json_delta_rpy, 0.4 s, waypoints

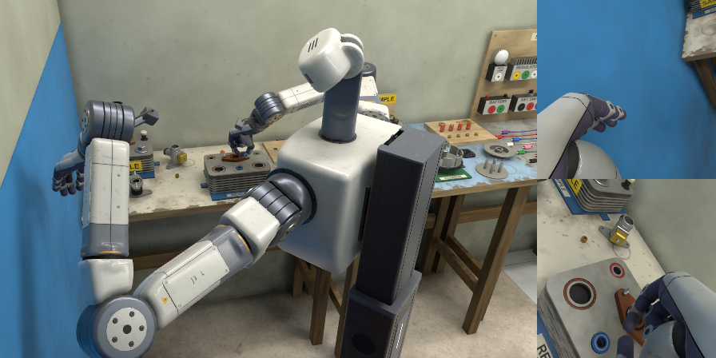R 492 -236 121, 0 0 -100, 99 -15 0, 0, tips 17 36 107, 19 57 108, 6 44 64, -10 42 58, -22 41 52. L 367 389 339, 0 0 -100, -100 4 0, 96, tips 15 12 123, 21 -106 124, 4 -106 125, -13 -107 122, -28 -104 102. Base. Camera -361 863 879, 48 -71 -52, -82 -58 3

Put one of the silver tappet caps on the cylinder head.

{"right": {"position": {"x": -25.9, "y": -151.9, "z": -32.3}, "rotation": {"roll": 0.0, "pitch": 0.1, "yaw": 8.9}, "grip": 0.22, "thumb": {"thumb_x": 0.0, "thumb_y": -14.8, "thumb_z": -0.3}, "index": {"index_x": -1.7, "index_y": 15.0, "index_z": -0.3}, "middle": {"middle_x": 0.0, "middle_y": -0.8, "middle_z": 10.3}, "ring": {"ring_x": 0.1, "ring_y": -1.5, "ring_z": 7.9}, "little": {"little_x": 0.5, "little_y": -1.4, "little_z": 6.3}}, "left": {"position": {"x": -0.4, "y": -0.1, "z": 0.0}}, "base": {"forward": -0.1, "left": -0.1, "turn_left": 0.0}}
